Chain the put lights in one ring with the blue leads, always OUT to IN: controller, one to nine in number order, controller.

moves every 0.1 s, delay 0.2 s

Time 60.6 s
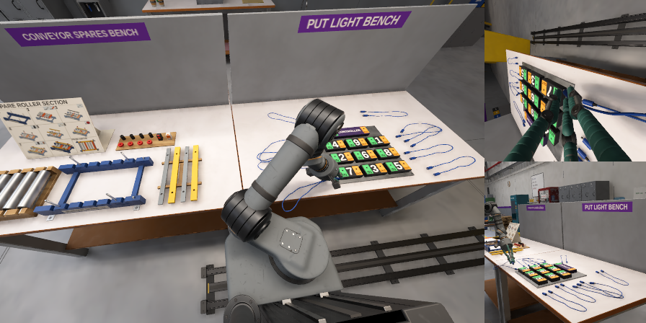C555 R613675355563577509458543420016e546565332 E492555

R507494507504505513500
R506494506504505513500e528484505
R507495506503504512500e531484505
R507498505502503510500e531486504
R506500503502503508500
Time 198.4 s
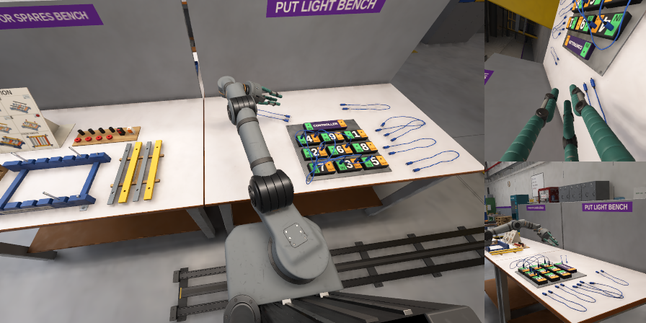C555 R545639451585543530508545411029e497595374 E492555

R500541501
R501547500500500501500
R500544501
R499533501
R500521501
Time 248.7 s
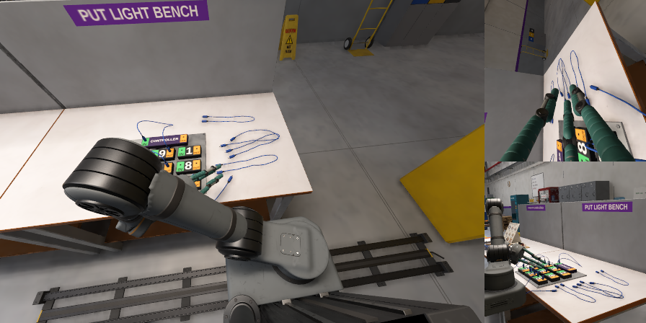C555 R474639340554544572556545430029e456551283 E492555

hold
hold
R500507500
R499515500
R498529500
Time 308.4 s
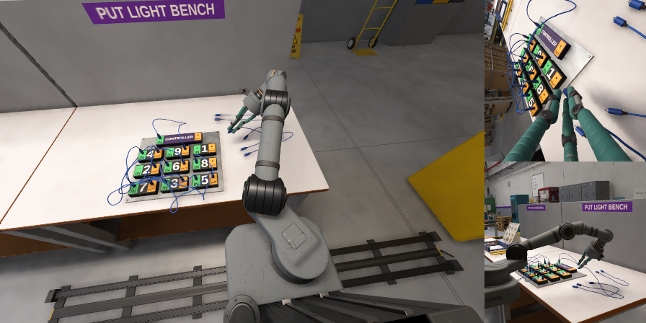C555 R482648411441578479488517598017e518583368 E492555

R459499504519487479500e443487473
R458500504520488479500e442491471
R458500504520488479500
R458500503520488478500
R459501504520487478500
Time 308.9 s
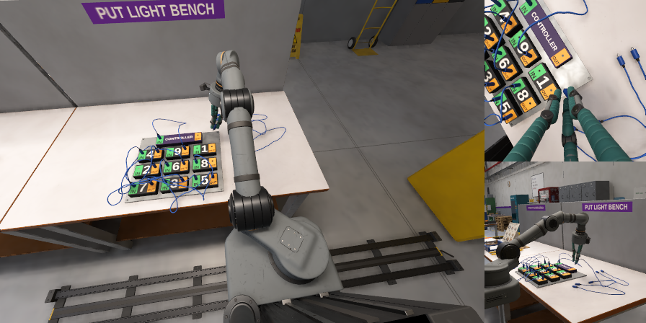C555 R460647413479598501466492594017e488577354 E492555

R460502504520487479500
R463506504519489481500
R468510503516490483500
R478511503512493488500
R487510502507496493500
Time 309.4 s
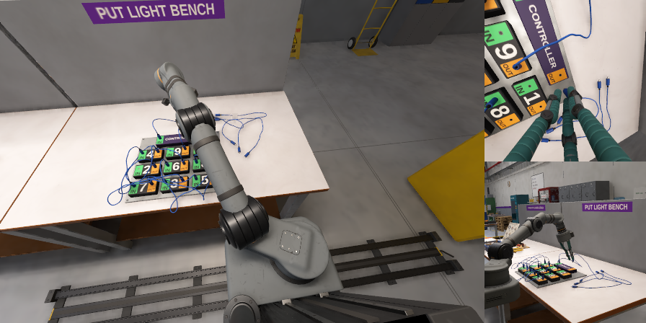C555 R440648415511594534441479578017e463582340 E492555

R496506501503498497500
R499502500
hold
hold
hold
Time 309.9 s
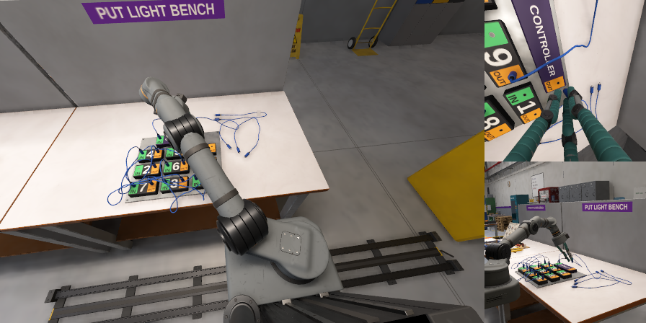C555 R436651415516590540437478574017e458584337 E492555

R501507500
R502513500
R502518500
R502519500e499512498
R502515500
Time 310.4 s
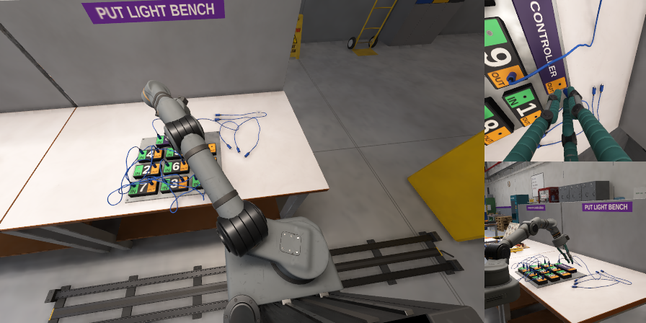C555 R437656415516590540437478574017e458586336 E492555

R500508500
hold
hold
hold
hold
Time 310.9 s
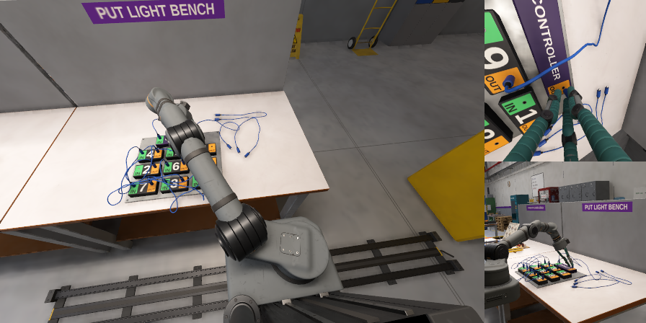C555 R437660415516590540437478574017e458589336 E492555

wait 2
R499501500
R499503500
R500506500
R501509499
R501512499
R502514498
R502515498
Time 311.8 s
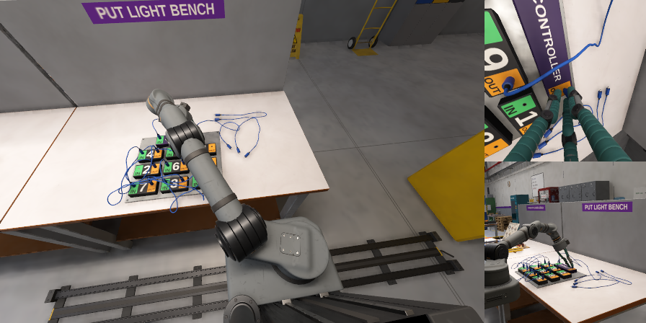C555 R437662415516590541437477574017e457591336 E492555

hold
R502512498
hold
hold
R501506499497501500512
R501501500
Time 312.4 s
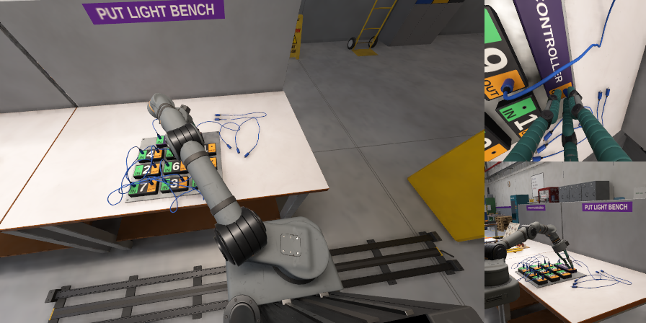C555 R437664416516589543436476573017e457591335 E492555

R501500500
R501497500
R499495497
R498489497
R499477494500502501500
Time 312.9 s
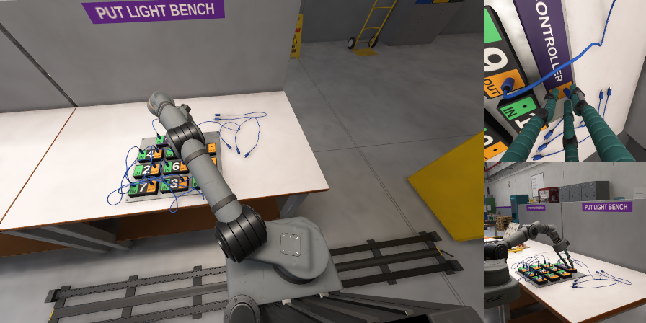C555 R437663415516590540437478574029e458590336 E492555

R502466492501505504500
R509459491502511509500
R516459491503518514500
R522469492503524518500
R525482491503528522500e526487478
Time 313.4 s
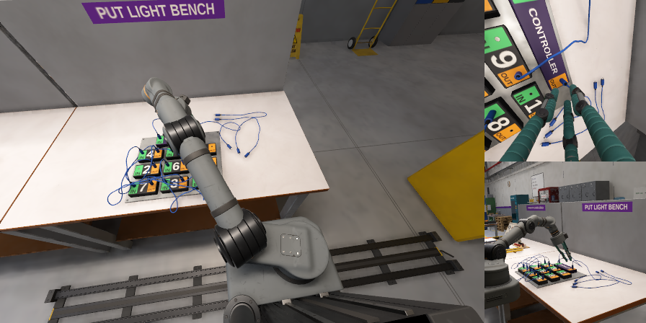C555 R440645411510591541453468582029e463578329 E492555

R527493490503531524500e528494476
R529498490502532525500e530498476
R531500490500532525500e532492479
R531500491498532525500e531478482
R530500490496532526500e530471485
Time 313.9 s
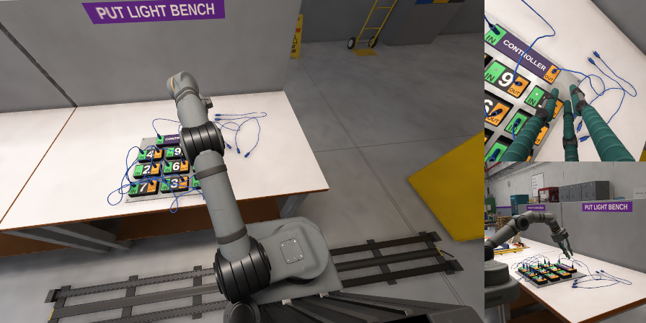C555 R455640405493590544522458588029e479574317 E492555

R529500490495532526500e528473487
R529500490494531526500e526475490
R528502490493530526500e524477493
R528510490492528525500e523484497
R527519489492525523500e522493501
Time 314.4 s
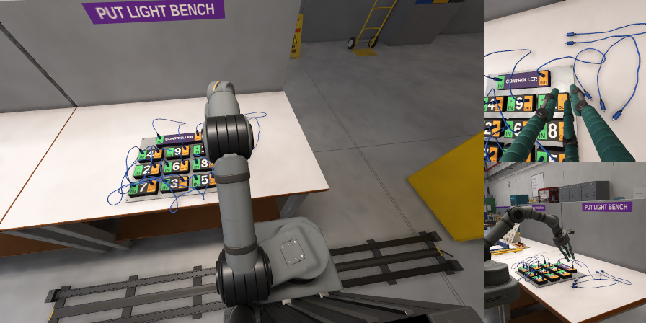C555 R471640400475585546581492558029e494559310 E492555

R526530489492521520500e521501507
R523535490493517517500e519506513
R517530494495512512500e515508512
R510519496497508507500e509506509
R504508497498504503500
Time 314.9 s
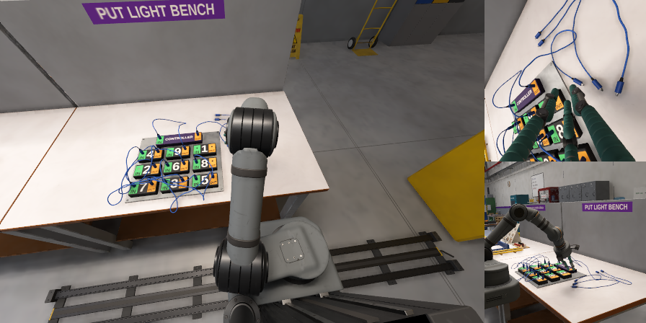C555 R484655395463580547593528524029e504560313 E492555

hold
hold
hold
R500500500
hold
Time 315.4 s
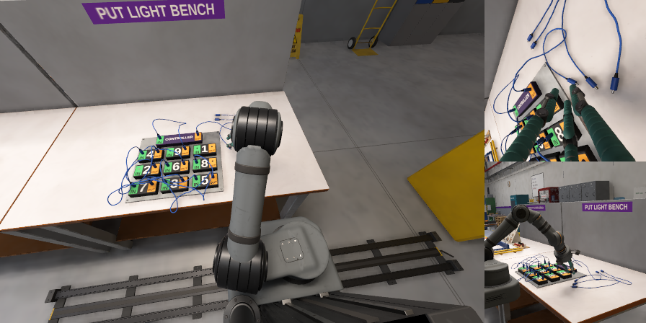C555 R485657394463580547593531521029e505560314 E492555

hold
R499507505
R497516510501500500500
R494527517502500501500
R493532519502500501500
R494528515
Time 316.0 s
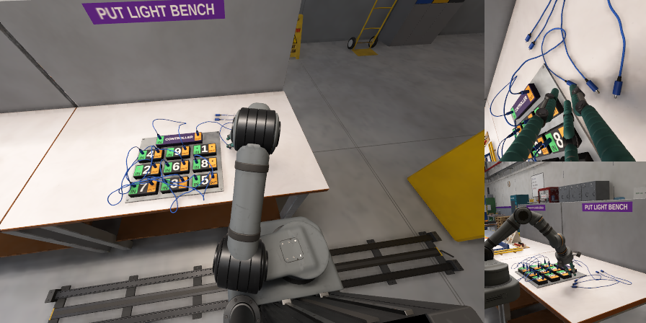C555 R484664398462580547593531521029e505566319 E492555

R495519510
R496510505
R498505502
R500502501
R500502501501500500500
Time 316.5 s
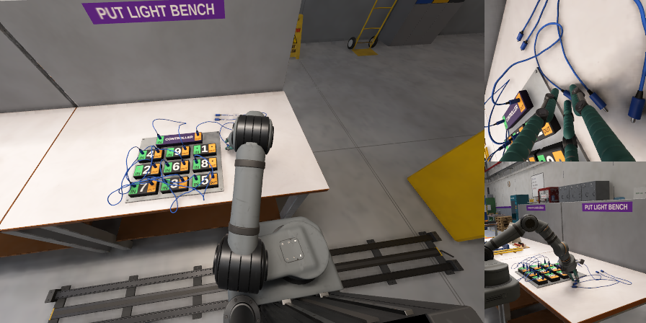C555 R481673403462579548593531521029e504574325 E492555

hold
hold
R500503501500500500478
hold
hold
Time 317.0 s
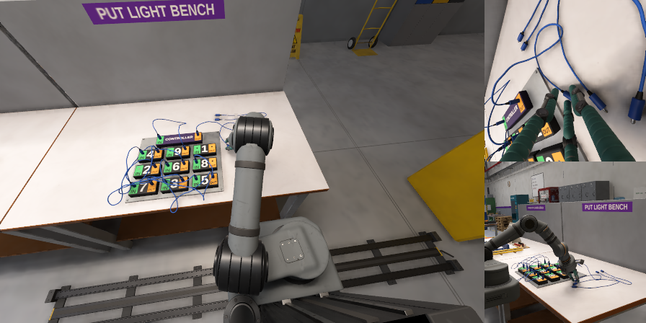C555 R482673404462579549593531522027e504575325 E492555

R499502500
hold
hold
R499498500499500500500
R500494501499499500500
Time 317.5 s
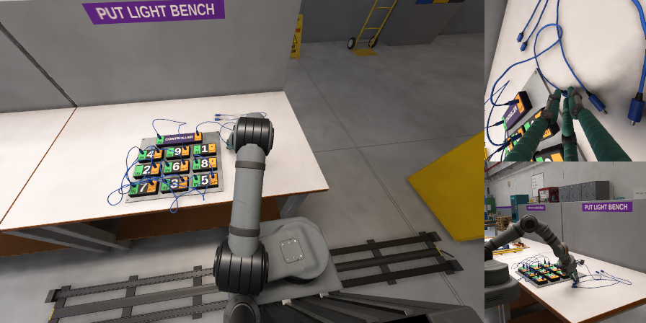C555 R482674404462579549593531522017e504575324 E492555

R506488504500494500500
R514485508500488500500
R524485516500479500500
R533490522499472501500
R542496526499470501500
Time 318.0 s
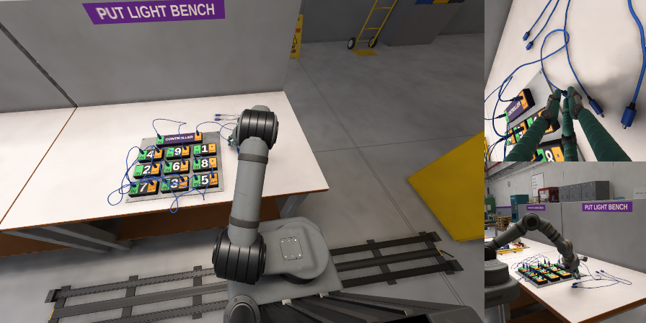C555 R487668408455579542588530538016e510573332 E492555

R547500527500471501500e545531556
R542506524501474501500
R534513519501479501500
R521515512501487501500
R511514506501494501500
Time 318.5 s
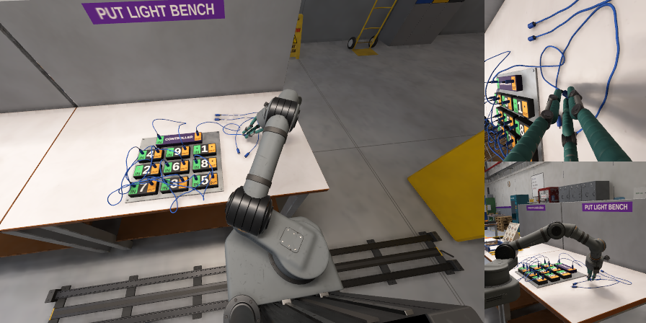C555 R508669420441579513558531575016e531587360 E492555

R503509502
R501505501
hold
hold
hold
